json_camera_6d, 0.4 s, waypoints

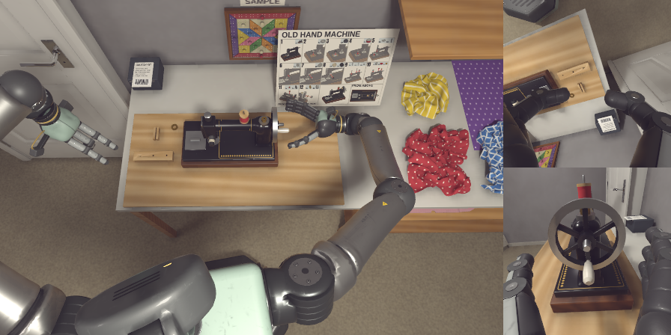R 134 -144 1132, -100 1 1, 0 -94 33, 126, tips 0 -76 144, 23 74 147, 0 74 146, -23 74 147. L -468 -70 915, 1 35 94, -91 -38 15, 38, tips 0 29 129, 23 -102 129, 0 -27 131, -23 -103 129. Base. Camera 1199, -1 -34 -94
{"right": {"position": [0.134, -0.144, 1.132], "rotation": [-0.009, -0.333, -0.943, -0.004, -0.943, 0.333], "gripper": 0.126, "thumb": [0.000, -0.076, 0.144], "index": [0.023, 0.074, 0.147], "middle": [0.000, 0.074, 0.146], "ring": [-0.023, 0.074, 0.147]}, "left": {"position": [-0.468, -0.070, 0.915], "rotation": [-0.404, 0.857, -0.320, -0.915, -0.376, 0.147], "gripper": 0.038, "thumb": [0.000, 0.029, 0.129], "index": [0.023, -0.102, 0.129], "middle": [0.000, -0.027, 0.131], "ring": [-0.023, -0.103, 0.129]}, "base": [0.000, 0.000, 0.000]}

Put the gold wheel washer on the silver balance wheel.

{"right": {"position": [0.135, -0.144, 1.131], "rotation": [-0.016, -0.332, -0.943, -0.004, -0.943, 0.333], "gripper": 0.126, "thumb": [0.000, -0.076, 0.144], "index": [0.023, 0.082, 0.143], "middle": [0.000, 0.074, 0.146], "ring": [-0.023, 0.081, 0.143]}, "left": {"position": [-0.469, -0.070, 0.914], "rotation": [-0.409, 0.855, -0.319, -0.912, -0.382, 0.148], "gripper": 0.038, "thumb": [0.000, 0.028, 0.130], "index": [0.023, -0.102, 0.129], "middle": [0.000, -0.027, 0.131], "ring": [-0.023, -0.103, 0.129]}, "base": [0.000, 0.000, 0.000]}
